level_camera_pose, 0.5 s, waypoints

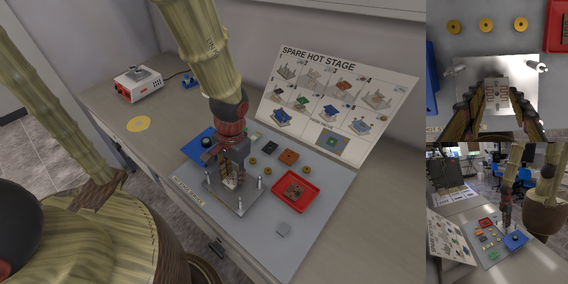R 4 541 356, 0 100 0, 71 0 -71, 41. Base. Camera 615, -8 73 68, 99 10 0
R501635339500600500571500429041 B500500500

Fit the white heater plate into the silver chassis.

R501638339500600500571500429037
